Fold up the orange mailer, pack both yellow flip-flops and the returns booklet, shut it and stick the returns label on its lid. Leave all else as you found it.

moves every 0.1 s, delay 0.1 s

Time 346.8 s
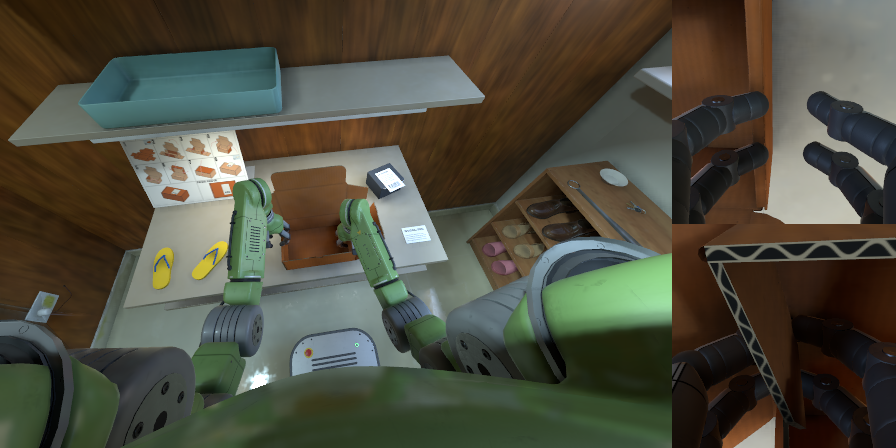C559 R514691348497599516401500485000t518497645i518511645m482507643r482492644e544637268 L450672338501600502401501485022t518521646i518484644m482483644r482521647e451622263

Li500492505m500493505
Li500489505m500491505
Li500487505m500488505
L502505499i500485505m500487505
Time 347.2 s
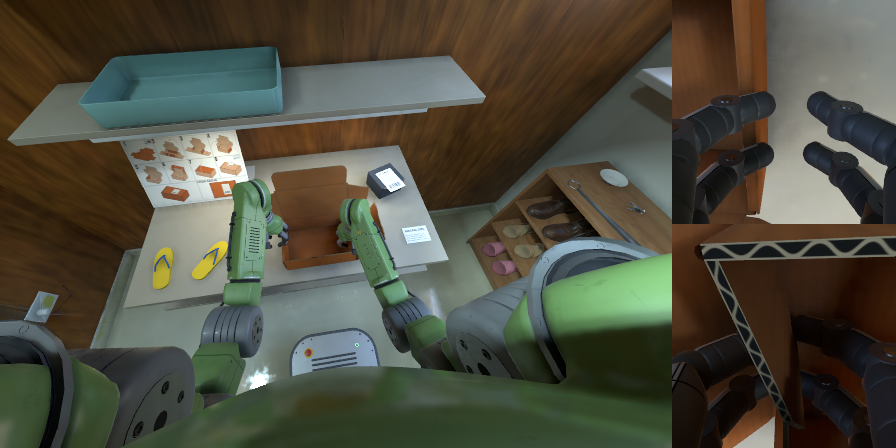C559 R515691348498599516401500485000t518497645i518511645m482507643r482492644e545637268 L450672338501600502401501484019t518521646i518487644m482486644r482521647e452623262

L502498499i500484505m500486505
L503491500i500483505m500485505
L504487501i500484504m500485504
L503491501i500488502
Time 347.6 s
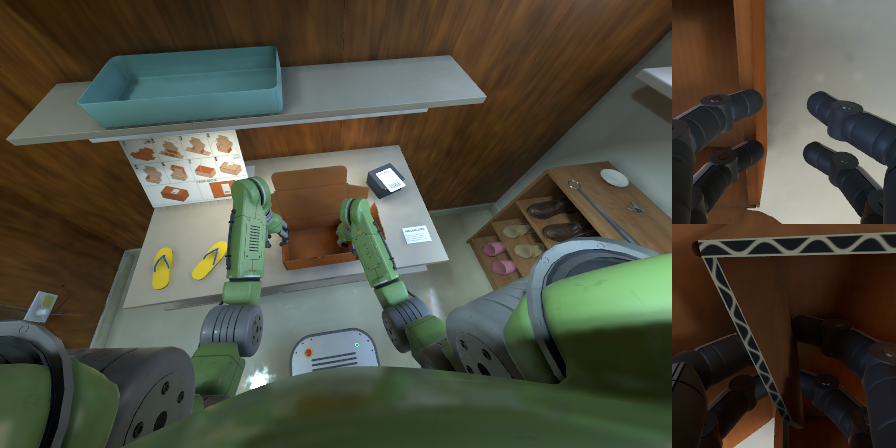C559 R515690347498599515401500485000t518497645i518511645m482507643r482492644e545637267 L450669337500600500401500484033t518521646i518472650m482473650r482521647e452621262

Li500502498m500502498
L500504500i500508497m500508497
L499510500i500509497
L500508500m500505498
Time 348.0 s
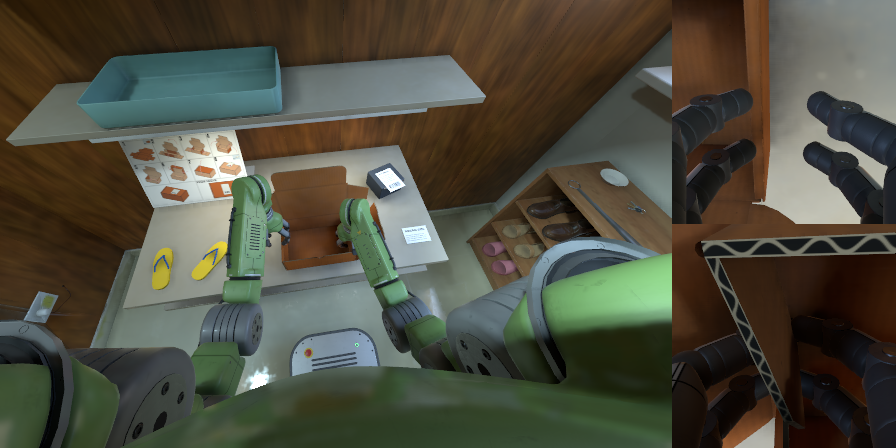C559 R515691347498599515401500485000t518497645i518511645m482507643r482492644e544637267 L450669337500600500401500484031t518521646i518474648m482475648r482521647e452621262

Li500503499
Lm500503499
Li500503500
L499502500i500503500
L498505500m500503500
L498508500i500504500
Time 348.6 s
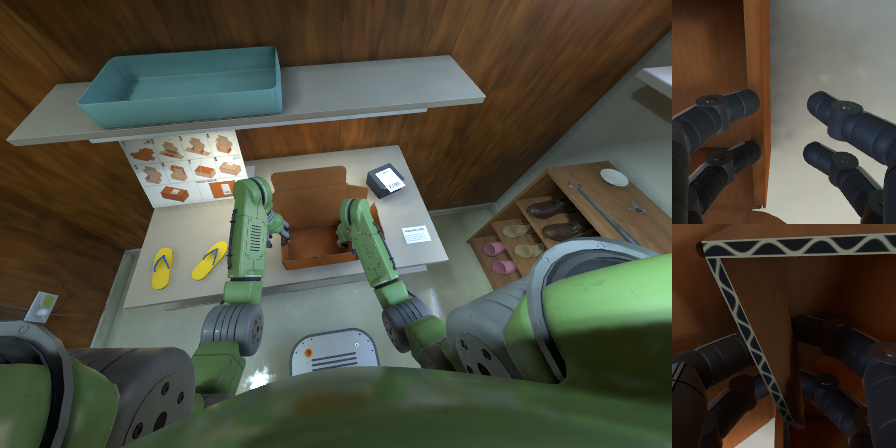C559 R515691347498599515401500485000t518497645i518511645m482507643r482492644e544637267 L450671338500600500401500484028t518521646i518477647m482477647r482521647e452622262

L498509500m500503500
Lm500503500
Lm500503500
hold
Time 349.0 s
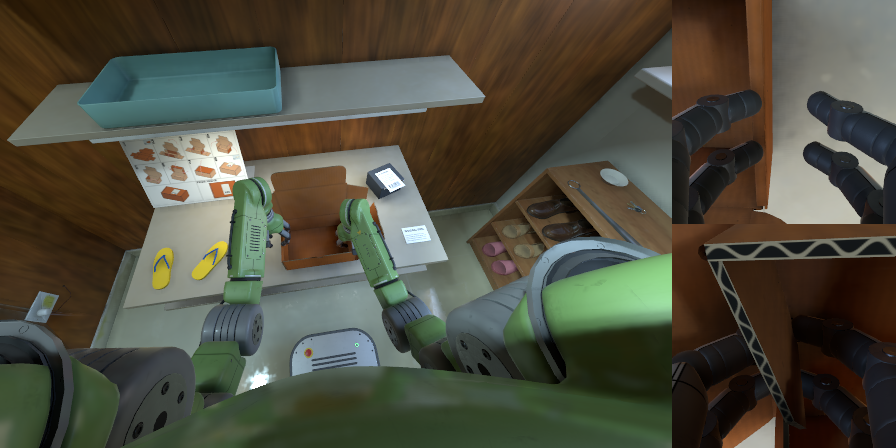C559 R514691348497599515401500485000t518497645i518511645m482507643r482492644e544637268 L450671338501600501401501484027t518521646i518478646m482479646r482521647e452622263

L497509499
L497512499
L497515500
L497515500i500503501
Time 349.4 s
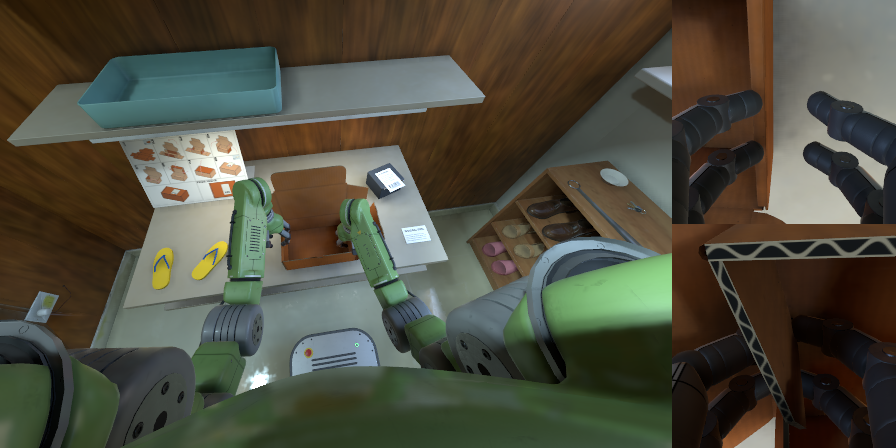C559 R514691348497599516401500485000t518497645i518511645m482507643r482492644e544637268 L451671338501600501401502484027t518521646i518479646m482479646r482521647e451622262

hold
Lm500501501
Li500501502
L497512499
L503501500i500501503m500500502
L513491502i500500503m500499502
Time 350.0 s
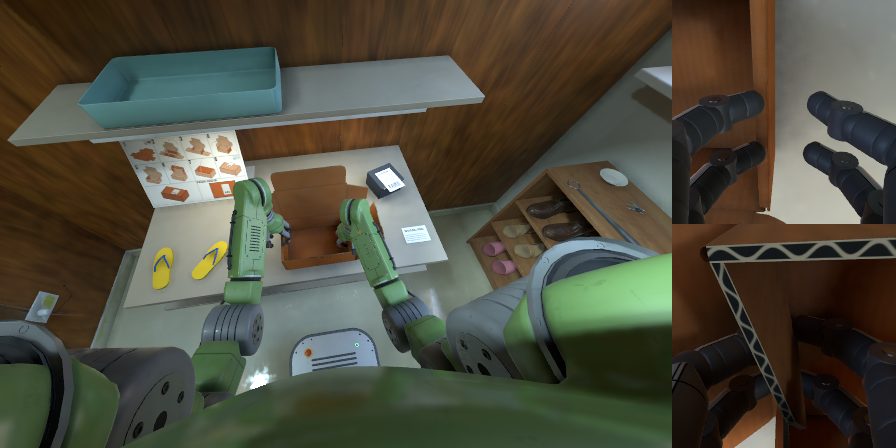C559 R514691348497599516401500485000t518497645i518512645m482507643r482492644e544637268 L451671339502600501401502485025t518521646i518480645m482480646r482521647e451623263

L531487505
L545489507i500499499
L543502507i500499499m500499499
L533515505
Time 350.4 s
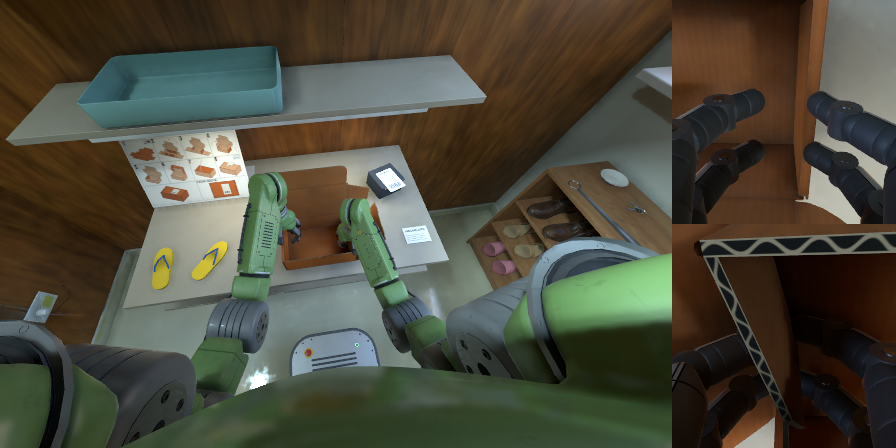C559 R515690347498599515401500485000t518497645i518511645m482507643r482492644e545637267 L465667340499600500401499484025t518521646i518480648m482480647r482521647e457621266

L518531503
L506541501
L501543500
L500539500
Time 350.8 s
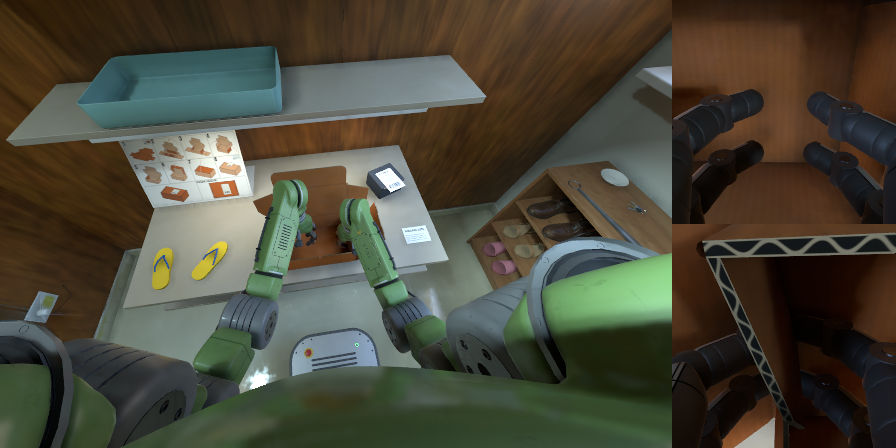C559 R515691347498599515401500485000t518497645i518511645m482507643r482492644e544637267 L472679341499600500401499484026t518521646i518479647m482479646r482521647e458625266

L499531500
L499523500
L499513500
Li500498500
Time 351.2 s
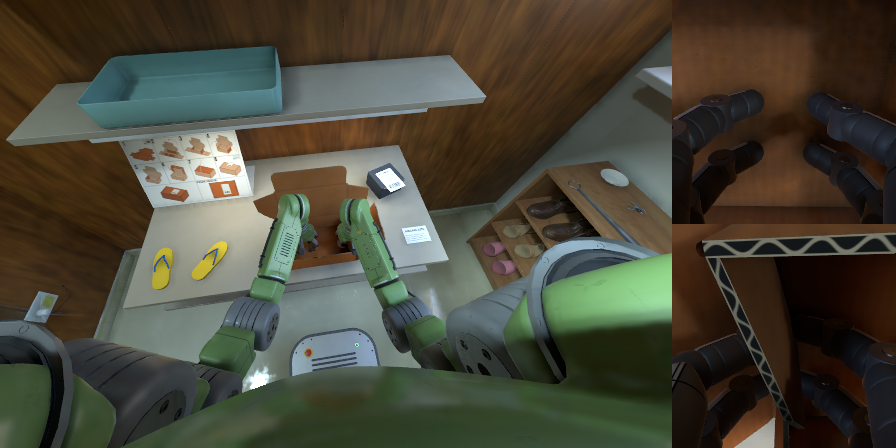C559 R515691347498599515401500485000t518497645i518511645m482507643r482492644e544637267 L472691342500600500401500484025t518521646i518481646m482479646r482521646e458629266

hold
Li500497501m500499501
R500508499t500503499i500495499m500491496r500510496 Li500500501m500501500r500499500
R500505499t500501500i500498500m500497499r500503499 Lt500496499i500505499m500506499r500494499
R500503499t500499500i500501500m500501500r500499500 Lt500495499i500508498m500509498r500491498
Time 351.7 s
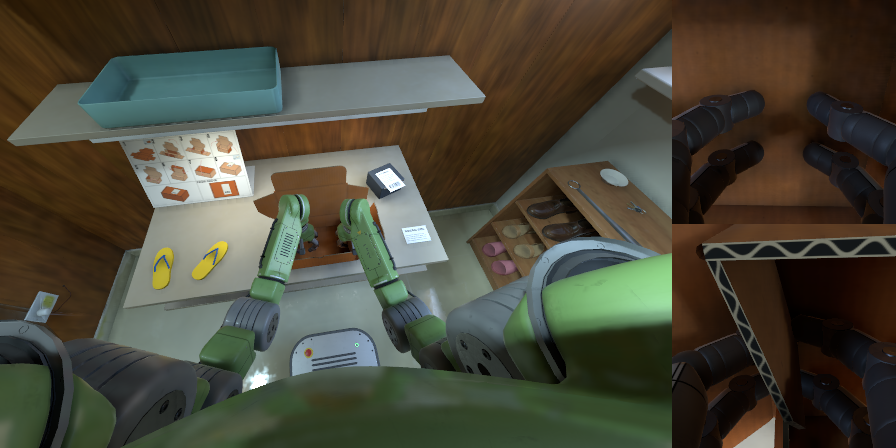C559 R515691348498599515401500485000t518497645i518511645m482507643r482492644e544637268 L472691342500600501401500484025t519521646i518480646m482479646r482521646e458629266

Rt500498500m500501500r500499500 Lm500508498
R500498500t500498500i500502500m500502500r500499500
R501476500t500497500i500503500m500502500r500498500 Li500500501m500500501r500499500
R502450501t501492500i500507500m500507500r500494500 Lt500499501i500497501m500497501r500503501
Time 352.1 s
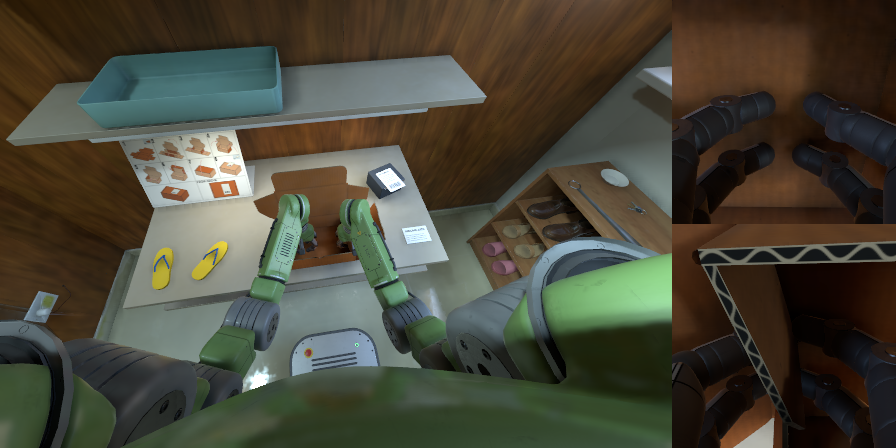C559 R515690347498599515401500485002t517495645i518513645m482508644r482490645e545637267 L472692341499600500401499484016t519519645i518487644m482487644r482513644e458629266

R507440501499500502500t501484501i500512501m500514502r500487501 Lt500500501i500495501m500496501r500504501
R515443502497500504500t501482501i500515501m500517502r500484501 Lm500495501r500505501
R529452504493499507500t500487501i500510501m500513502r500488501 Lt500501501i500495501m500495501
R541461506490499510500i500504501m500506502r500494501 Lr500504501
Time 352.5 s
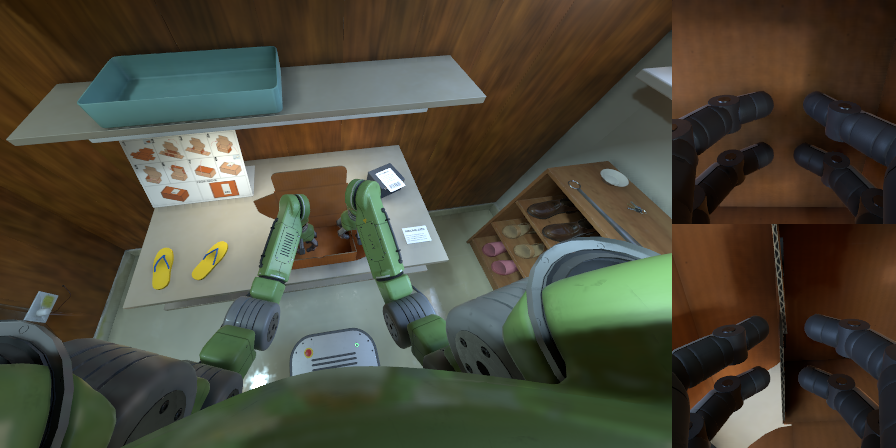C559 R518668347495599515401497485027t518480646i518523646m482520645r482480646e545632270 L472692342499600500401499484018t519519645i518485644m482485645r482515645e458629266

R551470509489499514500i500500501m500502501
R557479510489499516500t500499500i500499500
R560495512490499518500i500499500 Lt499500501i500498501m500498501r500501501
R558509513493499520500 Lt499499501i500499501m500499501
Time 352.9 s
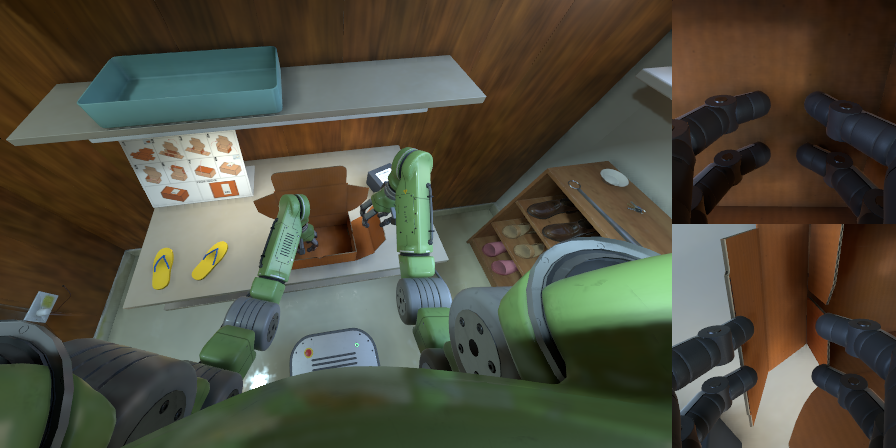C559 R537655350476597500404476485037t518474646i518527647m482526647r482474647e551621278 L472692342499600500401499484020t519520645i518484645m482484645r482517645e458629266

R550522513496500519500 Lt499498501i500500501m500500501r500500501
R538530511498500516500
R520537506499500511500 Lt500499501i500499501m500499501
R503538502500500506500 L499508498500500499500i500498501m500498501r500501501
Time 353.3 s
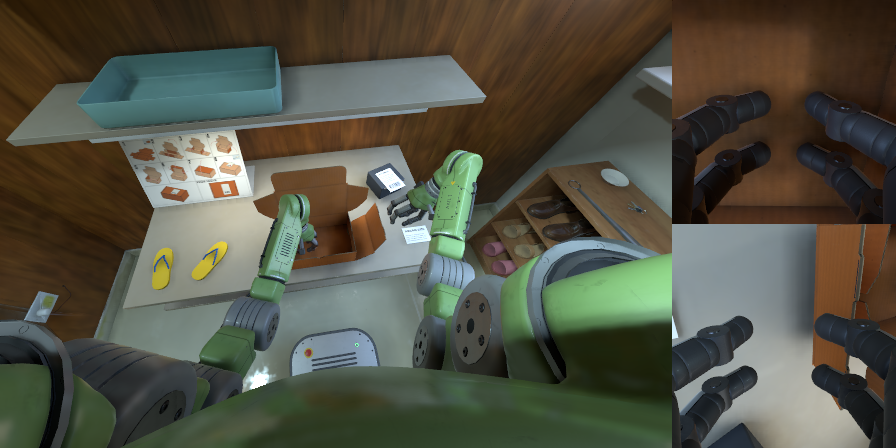C559 R558664355448585491416447487037t518474646i518527647m482526647r482474647e565621290 L472691341499600500401499484020t519520646i518484645m482484645r482517646e458629266

R488530498500501503500 Li500497501m500497501r500502500
R477518497 Lt499500500i500496501
R469507495 Lm500496501
R465499494 Lr500502501
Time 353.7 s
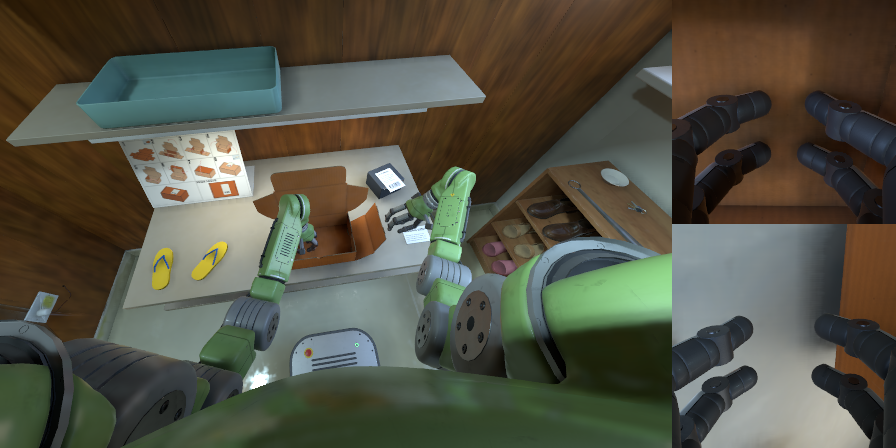C559 R554674355443582491419443488037t518474646i518527647m482526647r482474647e563626289 L472691342499600500401499484020t519520646i518484645m482484645r482517646e458629266

R463494495 Lr500502501
R463494495
R464495495
R465496494
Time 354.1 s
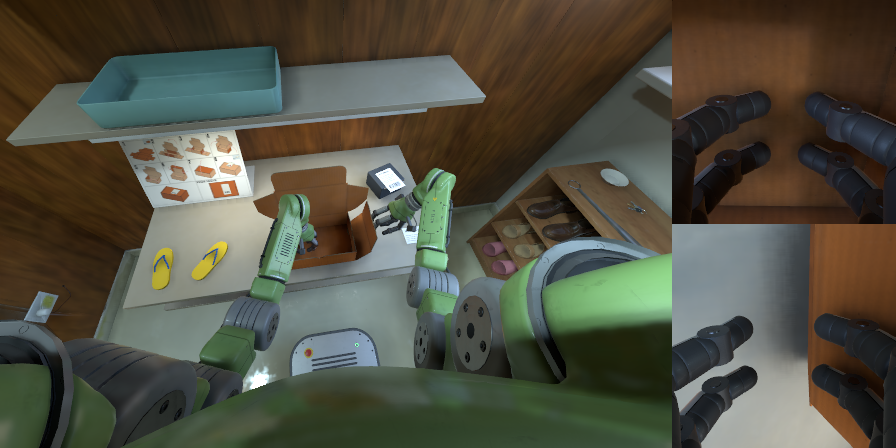C559 R538673352444583491418444488037t518474646i518526647m482526647r482474647e556630283 L472692342499600500401499484020t519520645i518484645m482484645r482518645e458629266

R466497495500500500500
R466500495500500499500
R467501495500499497500
R470501495501500495500
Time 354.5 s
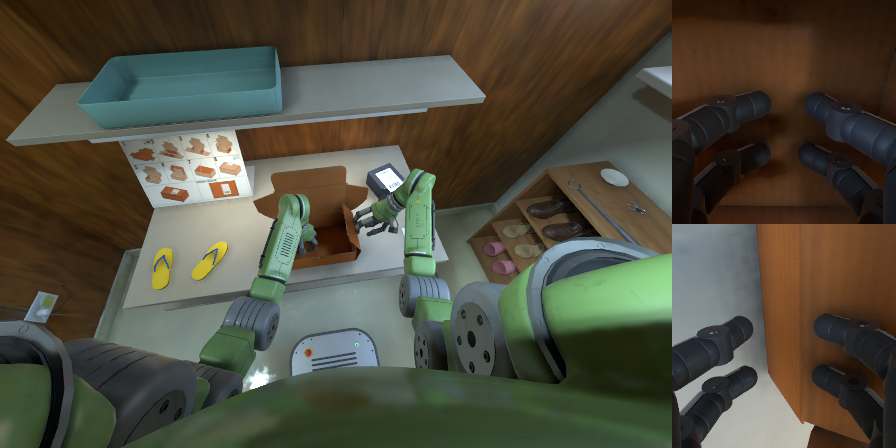C559 R523672350446583491418445487036t518474646i518526646m482526647r482474647e551632280 L472692342499600500401499484020t519520645i518484645m482484645r482518645e458629266

R476502496502500489500m500502501
R482504497503500483500m500503501
R487506498503500478500i500502501m500504501
R491509499503500475500i500501500
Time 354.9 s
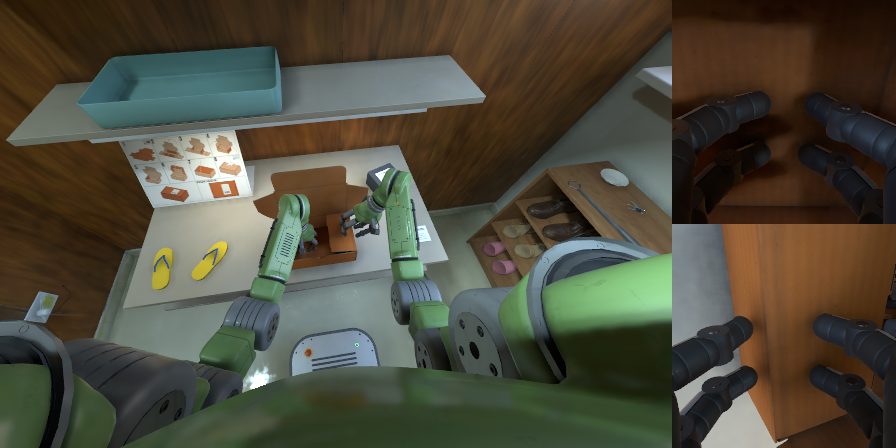C559 R515673349459591494410458486036t518474646i518526647m482525646r482474647e548632278 L472692342499600500401499484020t519520645i518484645m482484645r482518645e458629266

R493512499504500473500
R495513499504500474500
R497509500503500483500m500499500
Ri500499500
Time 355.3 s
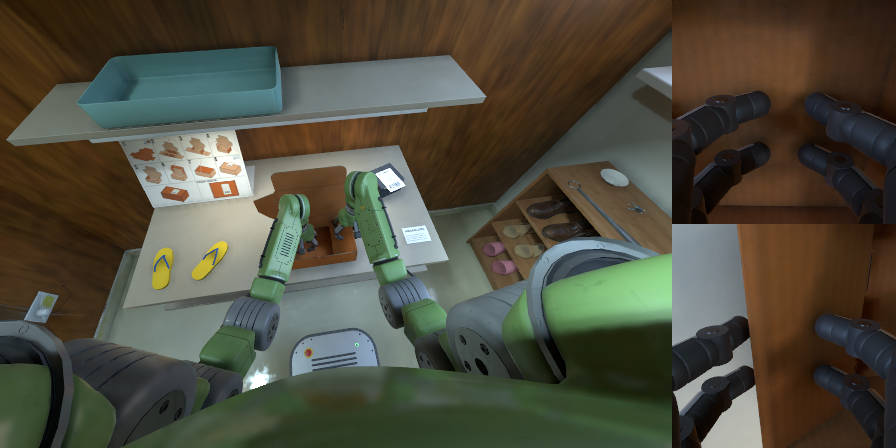C559 R513677348498600500401498485038t518473647i518527646m482528647r482473647e540630278 L472692342499600500401499484020t519520645i518484645m482484645r482517645e458629266

hold
Rm500498500 Lt500501501
R502503500
R505511501t501501500
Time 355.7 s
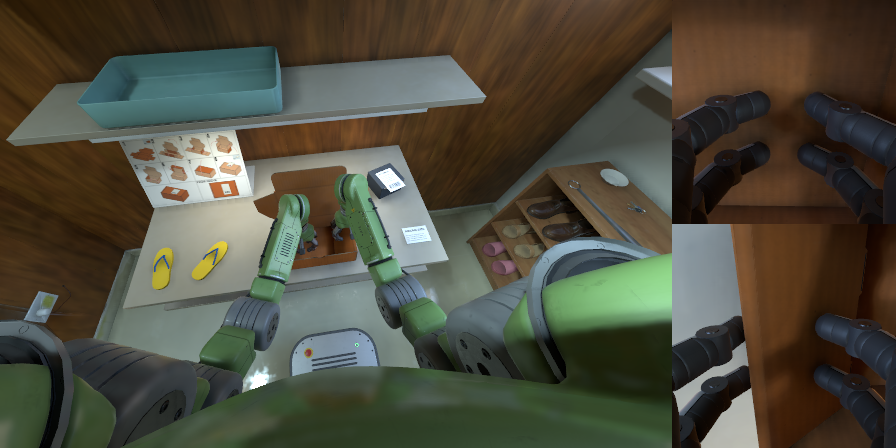C559 R513678349500600500401500485038t518473647i518527646m482528647r482473647e540630278 L472692342499600500401499484020t519519645i518484645m482483645r482517645e458629266

R509519501 Lr500503501
R509520501i500499501m500498500
R506517501
R504515501t499500500i500498501
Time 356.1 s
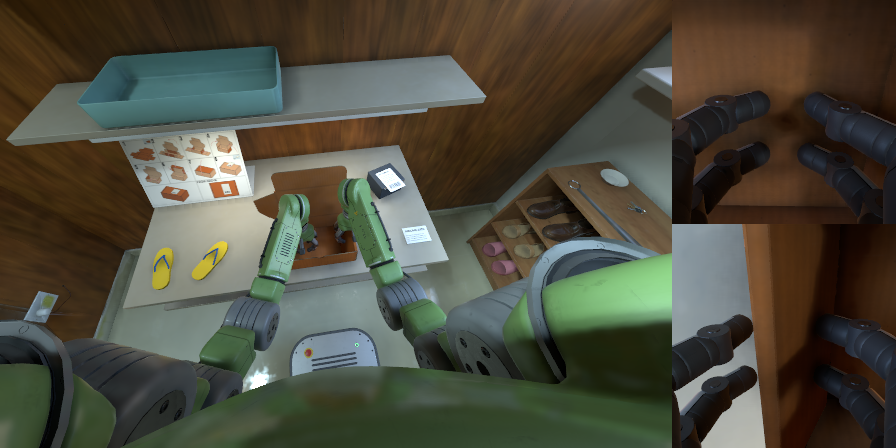C559 R516683349500600500401500484037t519474646i518527647m482527647r482473647e541632277 L472692342499600500401499484020t519519645i518484645m482483645r482517645e458629266

R502513500i500498500m500497500
R501508500500500500500
Ri500497499m500497499
Rm500496499
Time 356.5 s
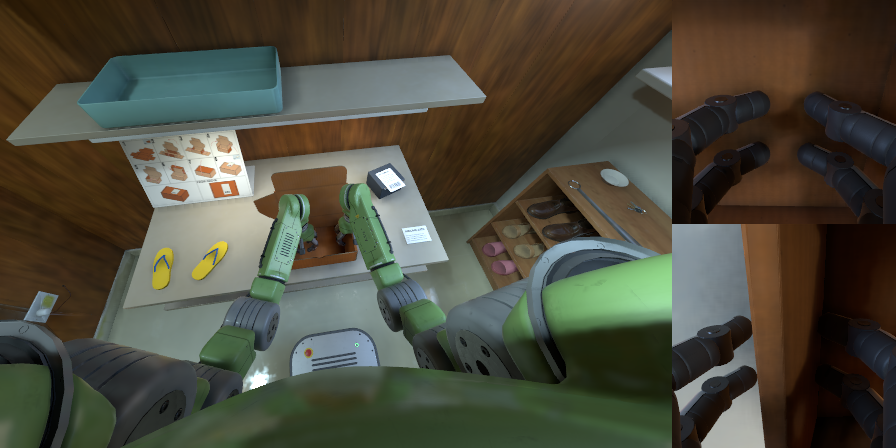C559 R516688349500600500401500485038t518474647i518528647m482528647r482473647e542633277 L472692342499600500401499484020t519519645i518484645m482483645r482517645e458629266

hold
Rt500503500m500498500r500503500 Li500496501
Rt500505500i500498500m500499500r500505500
Ri500499500r500505500
Rt500505500m500499500r500505500
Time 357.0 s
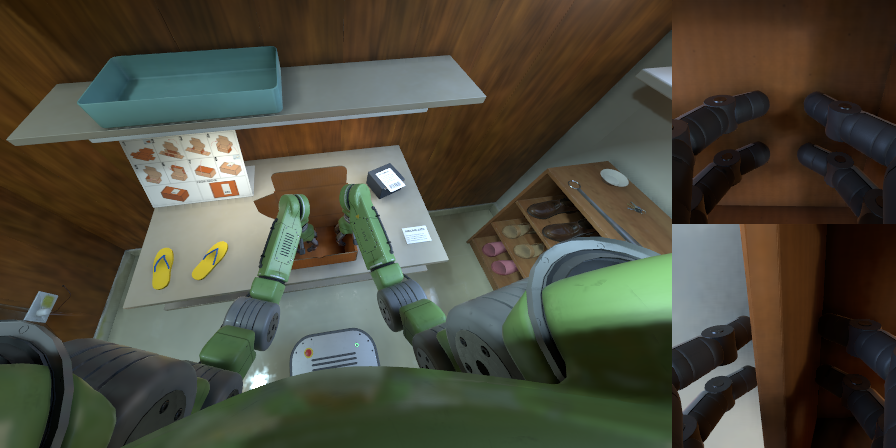C559 R516688349500600500401500485034t518478646i518528647m482528647r482477647e542633277 L472692342499600500401499484021t519519645i518483645m482483645r482517645e458629266

Rt500505500m500499500r500505500
Rt500505500m500499500r500505500 Li500497501
Rt500505500m500499500r500505500
Rt500505500m500499500r500505500
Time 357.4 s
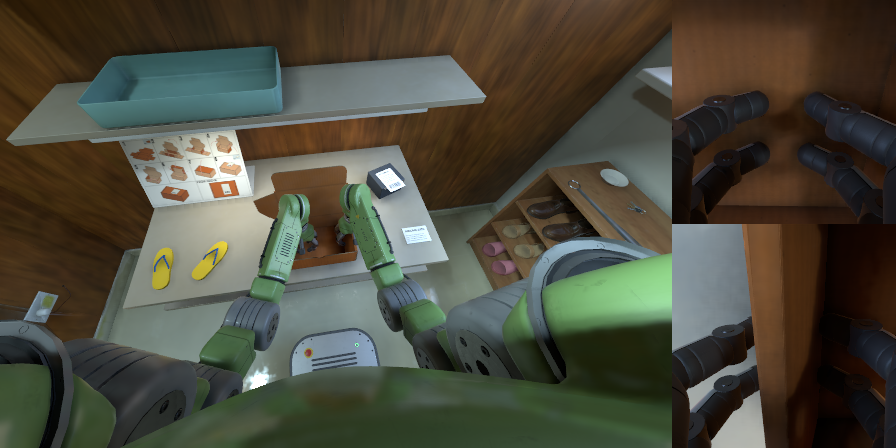C559 R516688349500600500401500485029t518484646i518529647m482529647r482483647e542633277 L472692342499600500401499484021t519519645i518483645m482483645r482517645e458629266

Rt500505500r500505500
Rt501500500r500506500 Lr500502501
Rt500499500m500499500r500506500
Rt500506498i500491498m500492498r500507497 Li500498501m500497501
Rt500516493i500477492m500478493r500520489
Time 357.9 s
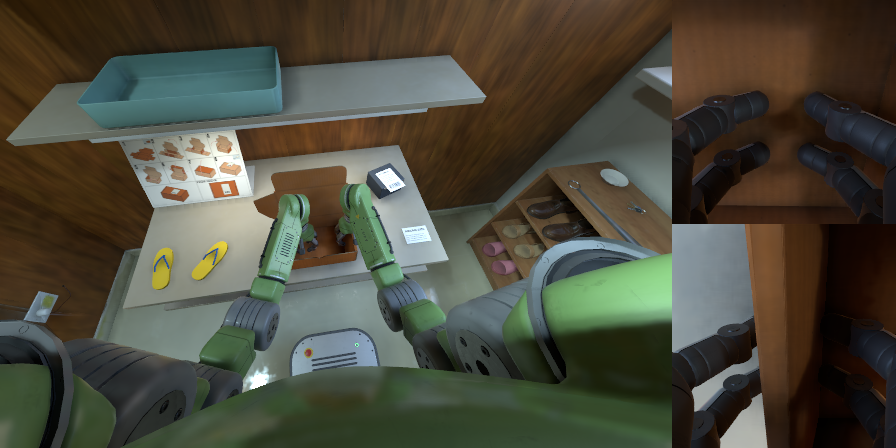C559 R516688349500600500401500485028t518485647i518529647m482530647r482487648e542633277 L472692342499600500401499484021t519519645i518483645m482483645r482517645e458629266

Rt500524488i500465485m500465486r500532481
Rt500524487i500463484m500464485r500534479
Ri500468486m500469487r500532480
Rt500520489i500480492m500481492r500529482 Lt500499501i500498501m500498501
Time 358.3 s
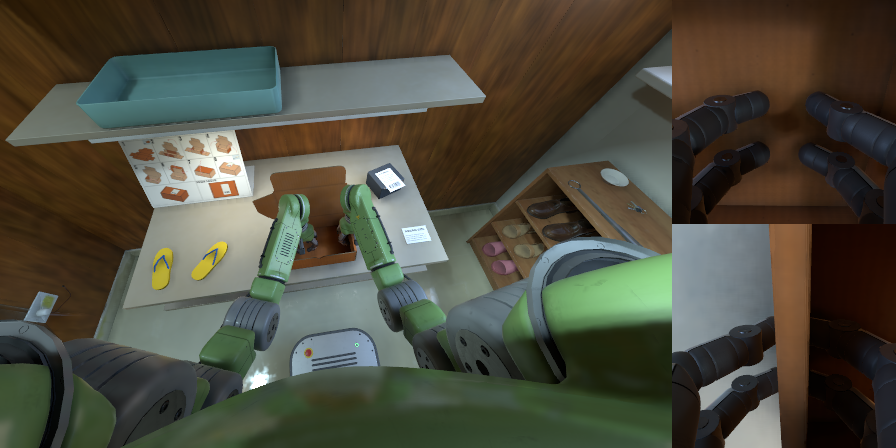C560 R517689349501600500401501485003t518494644i518513642m482513642r482494644e542633276 L472691342499600500401499484022t519521646i518483645m482483645r482518645e458629266

Lt500497500i500500501m500501500r500498500
Li500501500r500497500
Lr500498500
Li500500501m500500501r500499500
R497498500 Lt500498500i500499501m500499501r500501500
Li500498501m500498501
R498498500 Lt500499501m500497501r500502501
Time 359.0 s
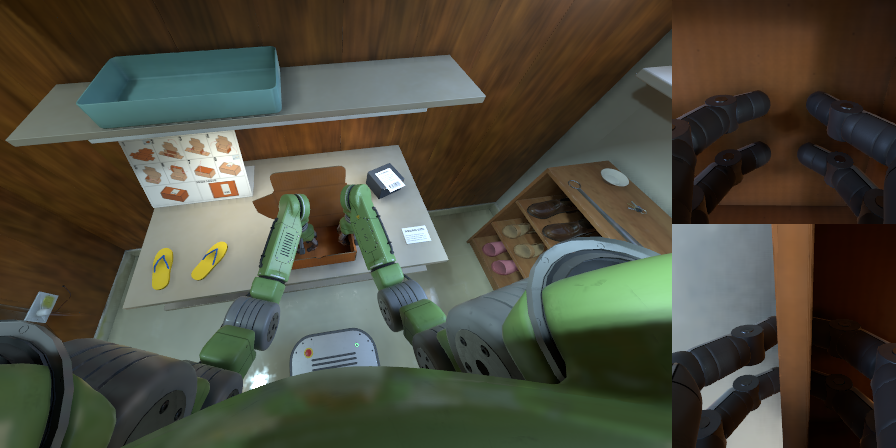C559 R517689349501600500401501485003t518495644i518514643m482514643r482495644e542633277 L472691342499600500401499484022t519521646i518484645m482484645r482517645e458629266

R499498500 Li500497501
R499498500
R500498500 Lm500497501
Li500497501
R501498501 Lm500497501r500503501
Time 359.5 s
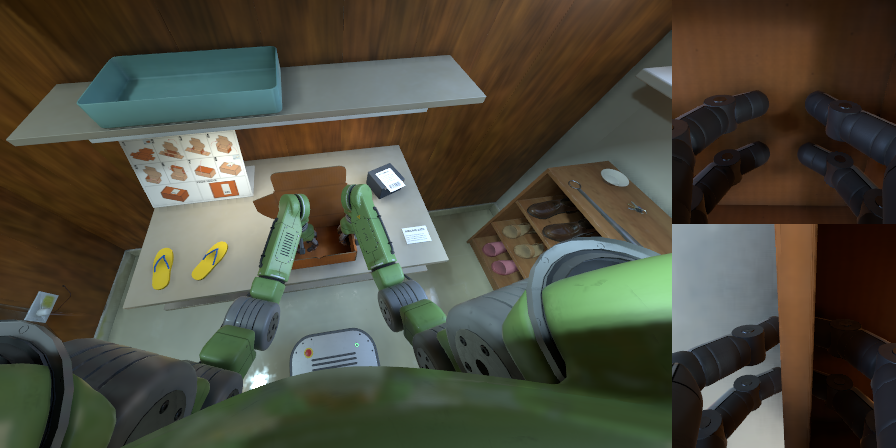C559 R518689349500600500401500485003t518495644i518514643m482515643r482495644e542633277 L472691342499600500401499484022t519520646i518483645m482483645r482517646e458629266

Lt500501501
hold
R500498500
hold
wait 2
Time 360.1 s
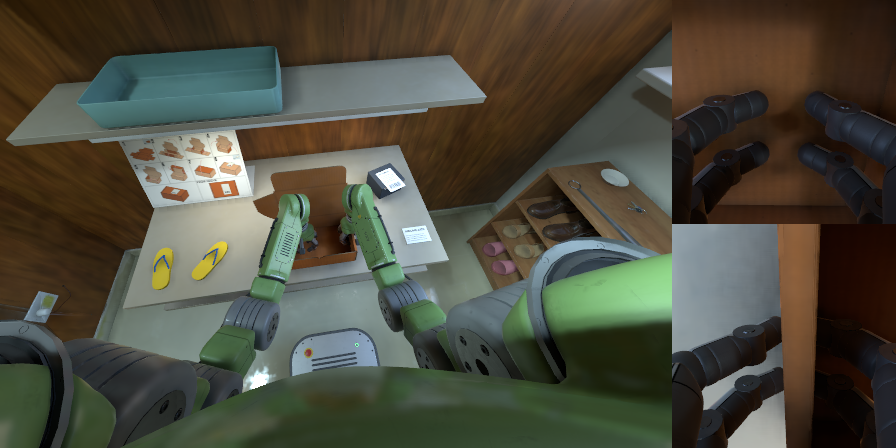C560 R518689349500600500401500485003t518496644i518515644m482515643r482496644e542633276 L472691342499600500401499484022t519520646i518482645m482483645r482518646e458629266

hold
R500497500
L500508497
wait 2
Rt500510495i500488496m500489496r500514493
Rt500501500i500499500m500499500r500501500
R501499500t500499500i500501500m500501500r500499500
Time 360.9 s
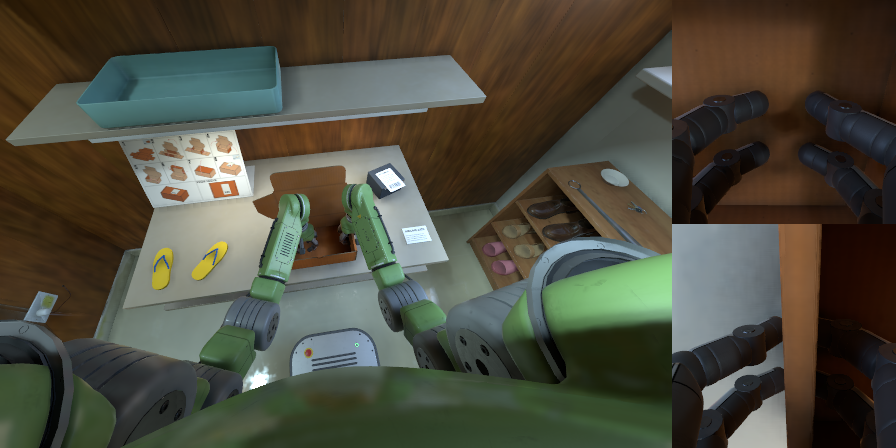C560 R518689349500600500401500485004t518495644i518515644m482516644r482495645e542633276 L472691342499600500401499484022t519520646i518483645m482483645r482518646e458629266

R500497500t500499500i500501500m500501500r500499500
R499480499t500498499i500501499m500501499r500498499
R498463499t500498499i500502499m500502499r500498499
R498456499t500488501i500508501m500508501r500488500
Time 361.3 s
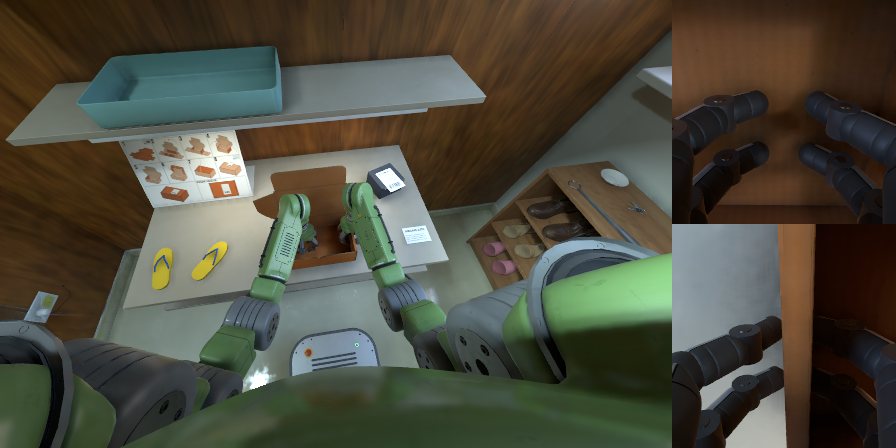C560 R518685349500600500401500485009t518493645i518518645m482518644r482493645e542633277 L472691342499600500401499484022t519520646i518482645m482483645r482518646e458629266

R498458499t500487502i500508502m500508502r500485501
R503469500t500489502i500505502r500488502
R507482501i500501501m500501501
R509495500i500498501m500498501
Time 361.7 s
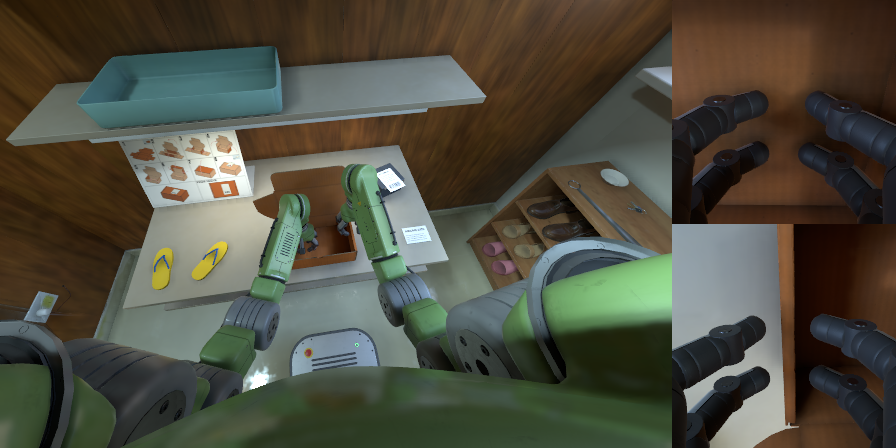C559 R518668349500600501401500485028t518481646i518525646m482525645r482481646e541627279 L472691342499600500401499484022t519520646i518482645m482483645r482518646e458629266

R508503500i500497501m500497501
R505509500m500496500
R501511500i500498500m500497500
R500507500
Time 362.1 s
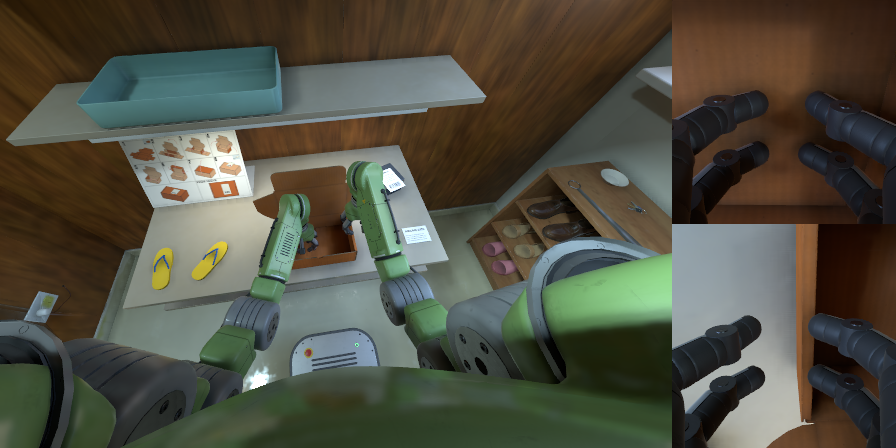C559 R521669350500600500401500485027t518479646i518522647m482522646r482479646e542628279 L472691342499600500401499484022t519520646i518482645m482483645r482518646e458629266

hold
hold
Ri500499500
hold
R500502499
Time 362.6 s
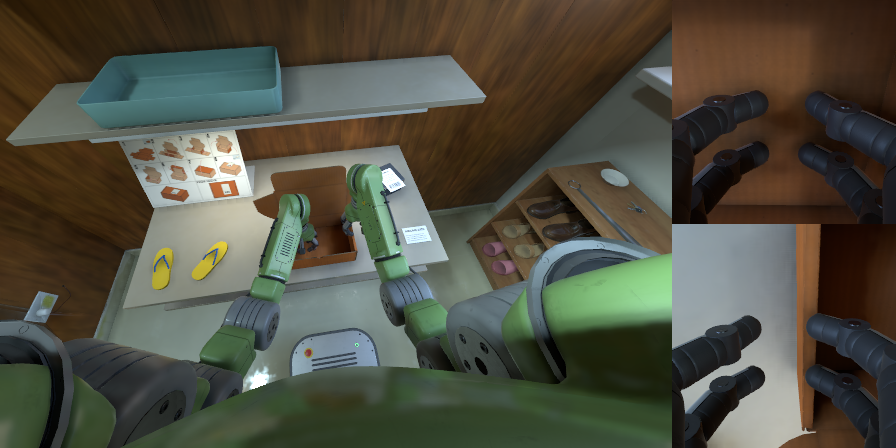C559 R521670350500600500401500485027t518479646i518522647m482522646r482479646e542628279 L472691342499600500401499484022t519520646i518482645m482483645r482518646e458629266

R500503499
hold
hold
R501506500m500499501
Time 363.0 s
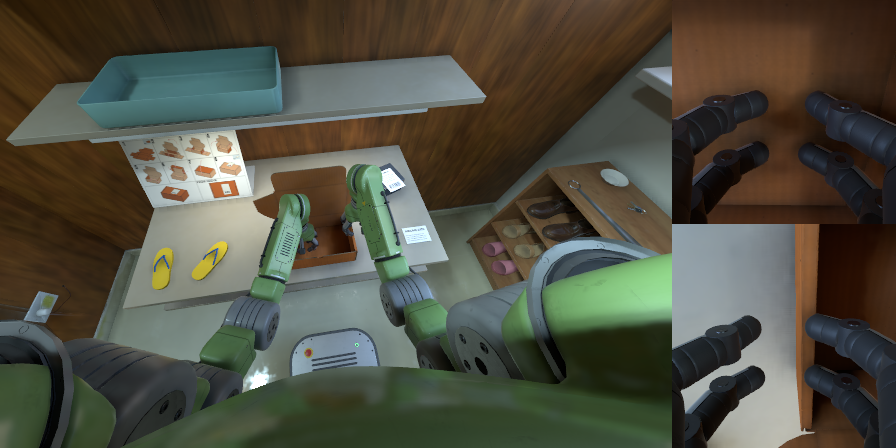C559 R521670350500600500401500485026t518479646i518521646m482521646r482479646e542628279 L472691342499600500401499484022t519520646i518482645m482483645r482518646e458629266

R501510499
R502514499m500500501
R502517500
R503516500i500502502m500502502
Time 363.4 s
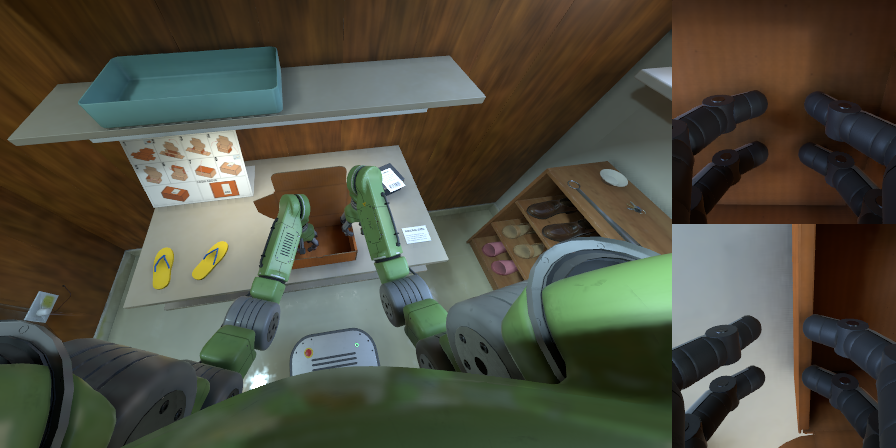C559 R520671350499600501401499484024t518479646i518519645m482519645r482479646e543629279 L472692342499600501401499484022t519519646i518482645m482482646r482518646e459629267

hold
Ri500504504m500504504
Ri500505504m500505504
R505512500t500496500i500510504m500510504r500496500 L500505498
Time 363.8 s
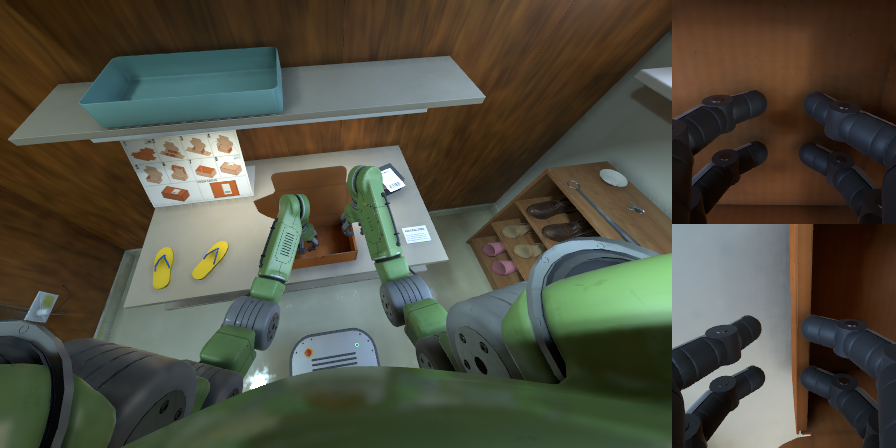C559 R520672351498600501401498484023t518479646i518518644m482518645r482479646e543629280 L472691343499600501401499484022t519519646i518482645m482482646r482518646e459629267

R506498500499500497500t500491500i500517504m500517504r500491500 L500488498
R508483499499497497500t500486500i500525503m500525502r500486500 L500469498
R517477498500489498500t500483500i500528500m500530500r500483500 L499454500t500501500i500498500m500498500r500502500
R529480496500480499500t500482500i500518498m500518498r500481500 L498452497500502500500
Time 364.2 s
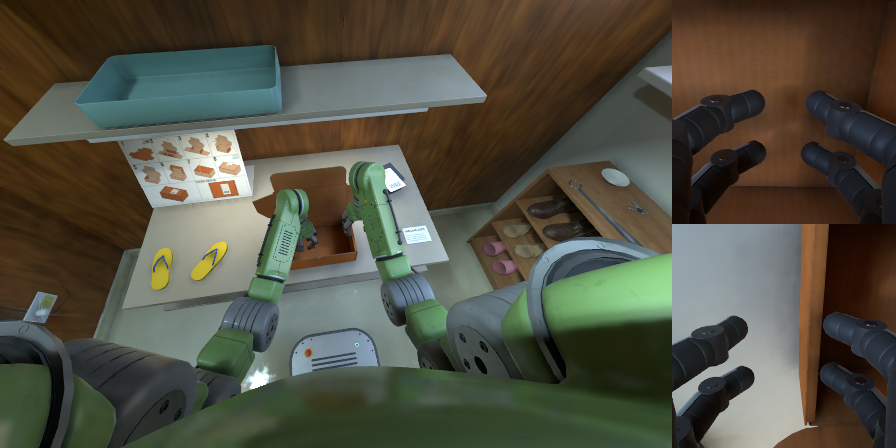C560 R523667349500600500402500480053t518468646i518537648m482536648r482469647e543627277 L472683340500600500401500484025t519521647i518480646m482480646r482520647e458627264

R540490493500473500500t500482500i500513498m500513498r500481500 L494456495500506500500i500499500r500501500
R546497494500469500500t500485500i500508499m500507499r500484500 L489462494500511500500
R547503498500468499500t500491500i500505500 L482469494499517500500
R546505502500467499500 L476476494499522500500
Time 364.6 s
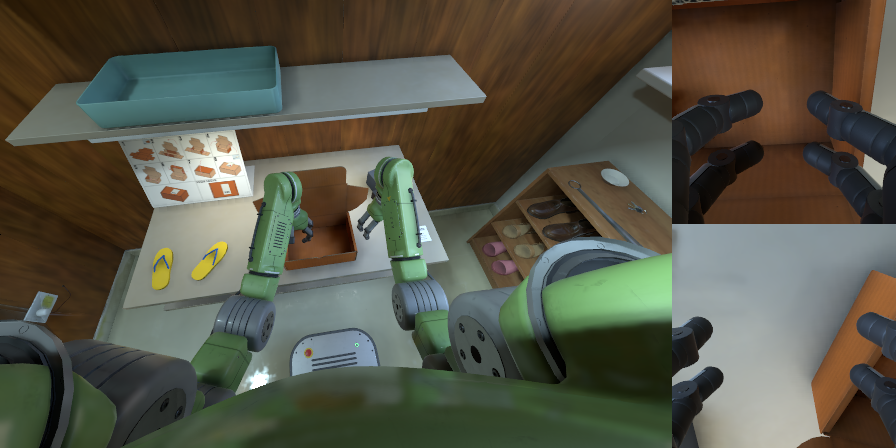C560 R540664348499600500418499443091t518447647i518554647m482553647r482448647e547623275 L469666339500600501400500496027t519521647i518479646m482479646r482521646e457622265

R544508505500467499500 L470482492499528500500
R543509508500467499500 L465486489499532500500
R542510510501467499500 L464488488500534501500
R541512510501468499500 L464489487500535501500
